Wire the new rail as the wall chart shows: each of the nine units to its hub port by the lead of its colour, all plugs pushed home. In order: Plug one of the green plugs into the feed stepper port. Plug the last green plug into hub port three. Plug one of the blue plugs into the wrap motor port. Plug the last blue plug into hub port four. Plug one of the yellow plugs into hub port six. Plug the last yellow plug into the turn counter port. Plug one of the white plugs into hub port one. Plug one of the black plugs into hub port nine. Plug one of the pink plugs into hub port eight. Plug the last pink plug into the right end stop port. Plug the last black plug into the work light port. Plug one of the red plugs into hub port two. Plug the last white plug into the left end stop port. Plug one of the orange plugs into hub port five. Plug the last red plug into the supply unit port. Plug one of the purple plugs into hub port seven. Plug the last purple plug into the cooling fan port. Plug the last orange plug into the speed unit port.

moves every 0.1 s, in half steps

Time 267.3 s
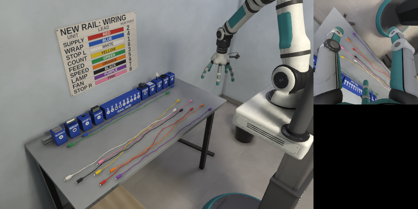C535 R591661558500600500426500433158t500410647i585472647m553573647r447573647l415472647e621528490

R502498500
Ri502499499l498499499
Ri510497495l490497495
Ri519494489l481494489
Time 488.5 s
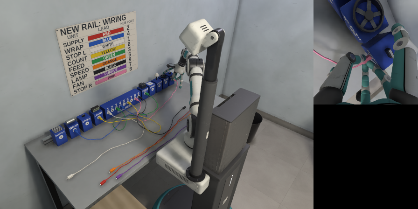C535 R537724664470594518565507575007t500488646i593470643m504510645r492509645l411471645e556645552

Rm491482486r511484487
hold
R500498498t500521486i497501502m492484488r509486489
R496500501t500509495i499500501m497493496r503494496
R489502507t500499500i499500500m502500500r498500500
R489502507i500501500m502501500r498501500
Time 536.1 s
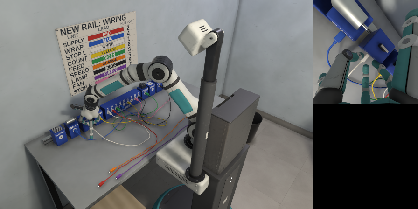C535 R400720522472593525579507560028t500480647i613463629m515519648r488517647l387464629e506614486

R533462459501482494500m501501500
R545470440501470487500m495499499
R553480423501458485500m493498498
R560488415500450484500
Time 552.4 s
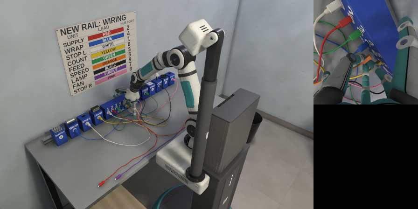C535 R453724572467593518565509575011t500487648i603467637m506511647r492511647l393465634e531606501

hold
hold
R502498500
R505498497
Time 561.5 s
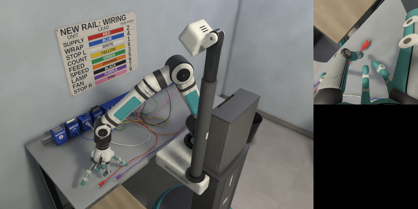C535 R436725433489599490437501577030t500477647i613463629m514519647r486519647l389464631e523605465

hold
hold
R502500501
hold
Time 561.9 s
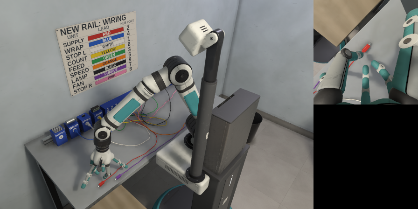C535 R436727432489599488436502576030t500477647i613463629m514519647r486519647l389464631e522606464

R501506496t500503500m498497500r502497500
R501522485500498500500t500503499i499500501m498497499r502498499
R501534479500496498500t500501500i500500501m499499500r501499500
R501536485t500501499m499499499r501499499
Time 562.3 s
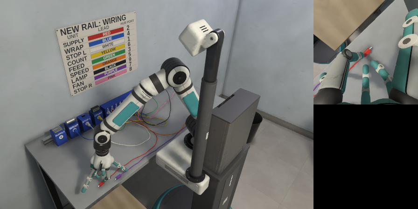C535 R436731429490599488434503575025t500479646i613463629m512516647r488517646l389464631e519608462

R501530496498498500500t500504498i498501502m497497498r502497498l500500499
R502518500t500499500i499500500m500499500r500499500l498500498
R502510501t500502499m499498499r501498499l499500499
Rt500498501i503499497m501501501r499502501l497499497
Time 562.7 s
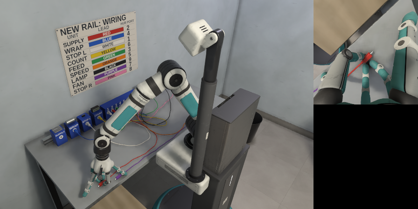C535 R435736428490599487434503575022t500480646i609464633m511515646r489515645l391465632e516609461

Rt500502501m498498501r501499501
R502504500t500503501i504499496m498498501
Rm497496500
Rt500505500m497495500r501498502
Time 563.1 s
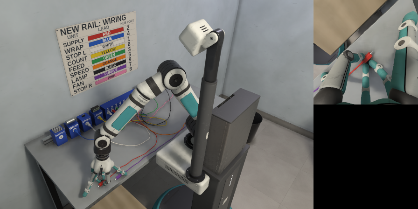C535 R435736429490599488434503575018t500482647i610464632m510514647r490513645l391465632e516609461

Rt500505500m497495500
Rt500505500m497495500r501498502
R504502499t500500499m499499499r502498501
R504496499t500502498m498497498r500501500
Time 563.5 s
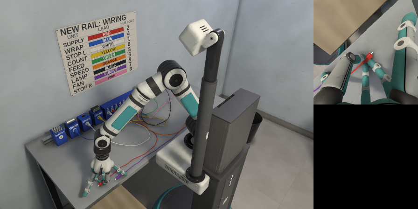C535 R435736429490599488434503575011t500486647i609465633m507510648r492511646l391465632e516609461

R504486499t500507496i502499498m496495496r501498498l498499498
R502472501t500510495i499500501m494492495r503495496l501500501
R502460501t500508497i496501504m496494496r503496497l505501504
R502458501t500506497i494502504m496493496l506502505
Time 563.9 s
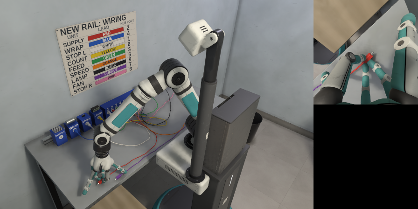C535 R436732428490599487434503575009t500487646i608465634m507510647r492511646l392465633e519608462

R502464500i494502504l506502505
R500480500i494502504l505502504
Ri494502504
Ri494502504
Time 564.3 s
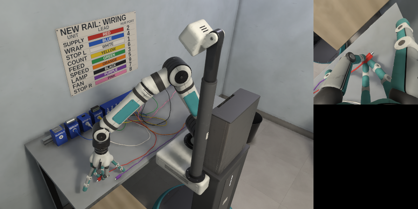C535 R436726428490599487434503575010t500487646i600468640m507510647r492511645l399467639e521606463

R502498501i493502504l501501501
R499490502500502500500
R488472503502506501500i495502502
R477456506502516501500
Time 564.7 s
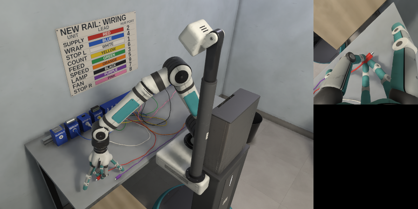C535 R434724429490599488435502576010t500487646i593470643m507510647r492511645l400468640e522606463

R462454511503530503500i496501502l501500500
R448460517503542505500
R441470521504552507500
R440478523504558507500t500508496m496492496r503495497l504501502
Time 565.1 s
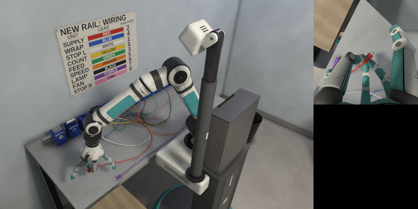C535 R423715432484599495461499592010t500487646i589471645m507510647r492511645l401468640e520607463

R439482527502560510500t500509495m495491495r504494496l506502503
R442486531501560514500l506502503
R445488534500562516500l505502503
R445490536498562517500l505501502
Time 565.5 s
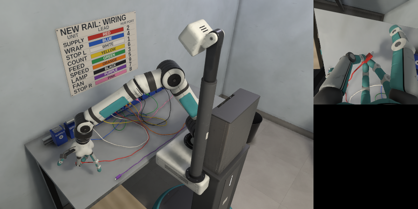C535 R409712439475597505507497600009t500487646i589471645m507509647r492510645l407470643e514610462

R448494541496560517500
R452496547495560520500
R453498553495560522500
R456498564493558522500
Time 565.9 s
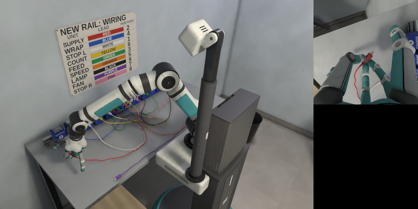C535 R397712449467593515551505586009t500487646i589471645m507509647r492510645l411471645e509613463

R456502581492558525500
R457508595493552522500
R459518601494536518500
R459526594497522513500
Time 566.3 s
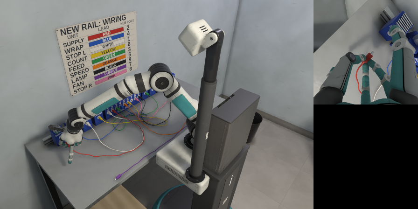C535 R387714469460589523577519561009t500487646i589471645m507509647r492510645l411471645e504615468

R459530578499510506500
R465532558500504502500
R471528540t500508496m495492495r503495497
R481520525500500502500t500507497m496493496
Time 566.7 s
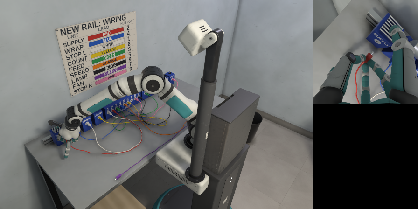C535 R378721483459588525580521556009t500487646i589471645m507509647r492510645l411471645e496622472

R492510510t500506497r502496498
hold
hold
hold
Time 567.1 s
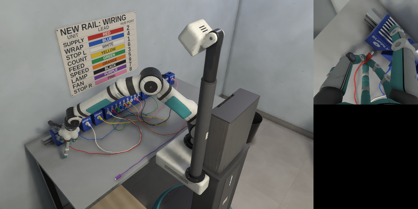C535 R377723484459588525580522556009t500487647i589471645m507509647r492510645l411471645e495623472

R498498507
R491500513500500502500t500505497i501500499m497495497r502497498l499500500
R491504513t500504498i504499498m498495498r501498499l496499498
R492506508t500503498i507498496m498496498l494498497
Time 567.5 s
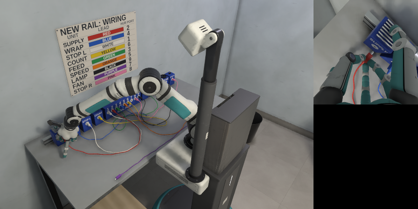C535 R375724486458587525579522556010t500487647i590471645m507510647r492510645l410470645e493624473

R497510505500500502500i508498496l492498496
R500514502i508498496r501499499l493498496
R500508502i506498497m498496498l494498497
Rt500503499i504499497l496499497
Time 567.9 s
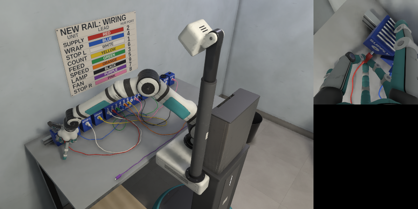C535 R374726487457587525579522557010t500486647i599468640m507510647r492511645l402468640e492625473

R502498500i503499498m499497498r500499500l497499498
R504498499i503499498l497499498
Ri503499498l497499498
R497500505500502500500l497499498
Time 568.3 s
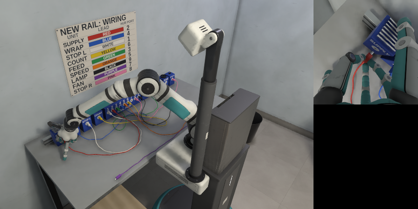C535 R374727487457587525579523557011t500486647i603467638m507510647r492511646l398467638e492625473

R494502508500504500500i502499499
R492500508
R494496508
R498492507498500499500i503499497l499500499
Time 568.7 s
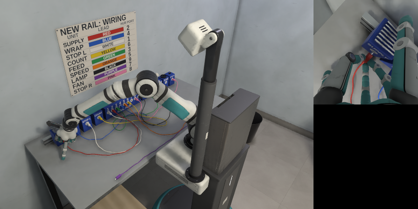C535 R372727489458587526580522555011t500486647i605466636m507510647r492511646l396466636e490627474

R501488506495500497500
R501486506495498495500
R501486504494498493500
R499486504494500493500
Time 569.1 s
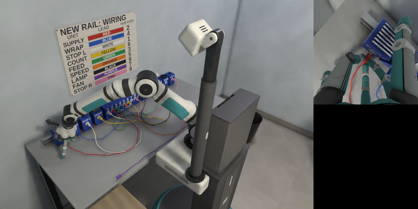C535 R372725489462590522581521555011t500486647i604466637m507510647r491511646l395466636e490628475

R499488504495500495500
R501490504m500497499
Rr502499499
R500496502500500500500
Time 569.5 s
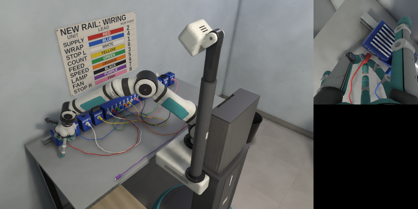C535 R372724490464591520581520555011t500486647i604466637m507510647r491511646l395466636e489628476

hold
hold
R500496502500498502500t500505498i505498496m499495498r504497498l499499499
R503496503500492502500t500512493i504499497m494489494r508491494l501500501
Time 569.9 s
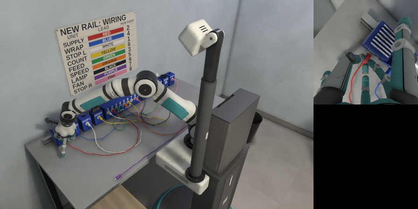C535 R372724490464591520581520555011t500486647i604466637m507510647r491511646l395466636e489628476

R503498503500486502500t499520487i502500499m490483488r512485488l504501503
R499498506500490502500t499524483i497501502m487480484r514482485l506502504
R496496507i495501504r514483485l506502504
R494496508t499523484i495502504l506502504
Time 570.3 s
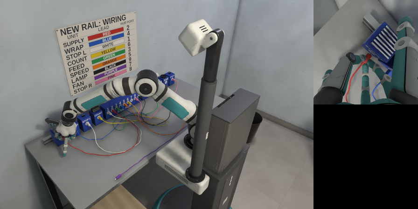C535 R372724490462591517577521560008t500488646i604466637m505509647r492510645l400467639e490628477

R492496510t499523484i494502504l507502504
R491496513t499523484i497501502m489481486l507502504
R491496513t499523484m490481486l507502504
R489496515t499523484i497501501
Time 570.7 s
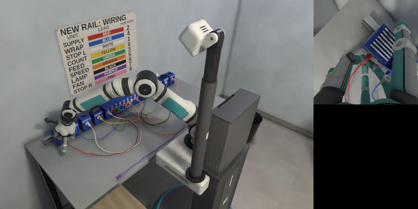C535 R371724491462591517577521560008t500488646i599468640m504509646r491510645l408470643e489629477

R490498517
R493498512t499523484i496501502m491480486r516484485l502501501
Rt500523483i494502503m489481485r514484487
hold
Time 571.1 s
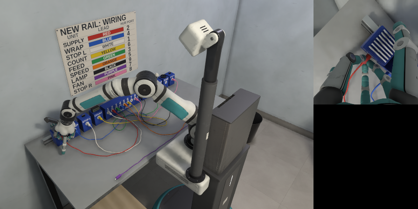C535 R370724491463591517577521560008t500488646i594469643m504510646r490510645l411471645e489629477

hold
R500498502500500500500t500523484i497501501m489480485
hold
hold
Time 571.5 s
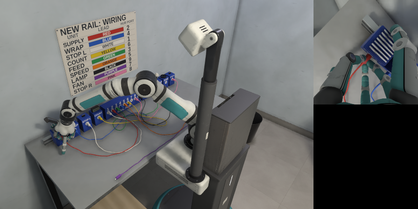C535 R370724491463591516577520560008t500488646i590471645m504510646r490510645l411471645e489629477

hold
R502498500500500500500
hold
hold
hold
R502496500
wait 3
R502498500t500518488m490483487r511487490
R499498504500500502500t500507496m496493496r504495497
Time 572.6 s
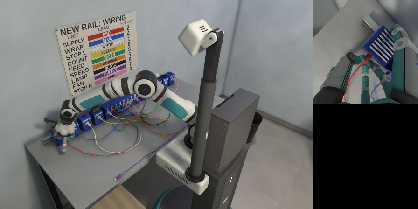C535 R370724491463591516577520560008t500488646i590471644m505510647r491510645l411471645e489629477

R495498512t500499500i500499500m500501500r500501500
R495498512502500501500i501500500
Ri501500500m502500500r501500500
Rt500500499m502500500r501499499
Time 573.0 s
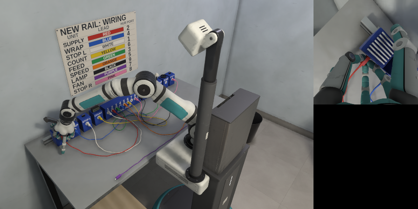C535 R369724492462591517577520561013t500486646i591471644m505512647r489513646l411471645e488630478

Rt500498499i501500499m503502499r499501499l498499499
Rt500496500m504504500r498502499
Rt500496500r498503499
Rt500498500r499501500
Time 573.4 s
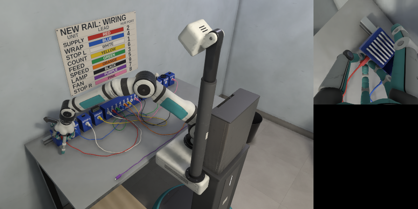C535 R369724493462591517577520561020t500482646i592470643m507515646r488515645l409470644e488630478

Rt500501500m503502501
Rr501498501
R502496500t500501500r501498500
R504492499
R505486497t500499500i501499500m503501501l499500499
R509476494t500497500i511496494m507504500r499502500l489497493
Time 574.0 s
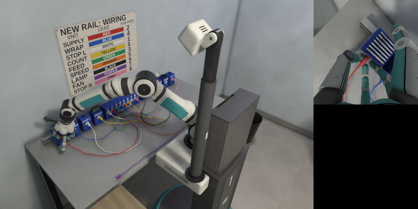C535 R370723492462591517577520561019t500483646i592470643m509516647r489514646l409470644e489629477

R512470491t500498501i514495491m504502500r500502501l487496492
R524464482500494498500t500495501i515495490m503503500r498505501l487496492
R538460472503488495500i510497492m501501500l490497493
R560466461504476493500i507498494l491497493
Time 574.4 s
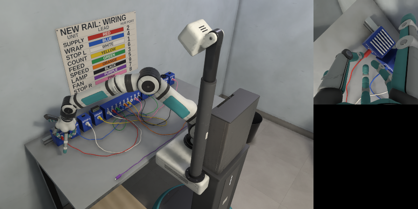C535 R374716488463591517574519564028t500478647i609464632m513519647r487517647l395466635e494623476

R579476452505464488500i503499497l493498494
R597484443508454484500l495498496
R608492437508446482500
R613498431508442482500
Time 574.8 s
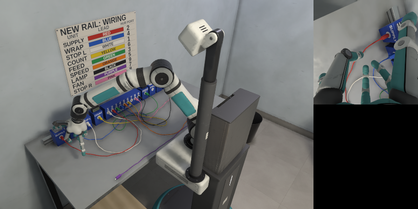C535 R395713476468594510550508586030t500477647i609464632m514519647r486519647l387463629e508612473

R615504433506440484500i504499496
R615508433504440485500
R615510433504438485500
R615514433503438485500i503499498
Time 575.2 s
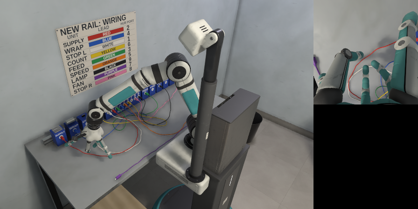C535 R420714461476597502506499600030t500477647i610464632m514519647r486519647l387463629e524605471

R613518433501438487500
R607522439500440490500
R597524443498446490500i502499498
R583528453498454492500
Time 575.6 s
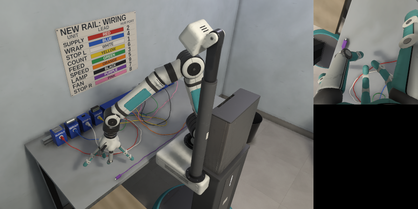C535 R441719448483598495467499594030t500477647i612464630m514519647r486519647l387463629e536601470

R565530463499462494500
R545530475497474497500
R527528485497486497500
R513518495498494499500
